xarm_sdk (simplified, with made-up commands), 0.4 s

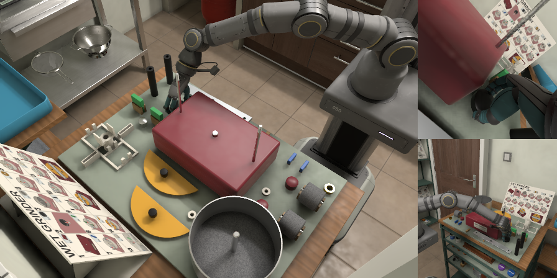R 467 -436 30, 0 0 -100, 100 0 0, 44, tips 14 13 104, 18 70 105, 2 70 105. Base. Camera 950 93 828, -45 -38 -81, -65 76 0
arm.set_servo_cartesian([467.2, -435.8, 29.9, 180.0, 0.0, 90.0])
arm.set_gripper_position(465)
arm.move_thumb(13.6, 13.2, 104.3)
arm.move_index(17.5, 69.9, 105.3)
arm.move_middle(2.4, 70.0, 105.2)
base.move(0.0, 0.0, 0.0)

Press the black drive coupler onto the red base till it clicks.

arm.set_servo_cartesian([467.6, -435.4, 56.4, 180.0, 0.1, 90.0])
arm.set_gripper_position(307)
arm.move_thumb(14.5, 44.7, 94.5)
arm.move_index(17.3, 46.3, 100.3)
arm.move_middle(3.4, 54.4, 102.2)
base.move(0.1, 0.1, 0.0)
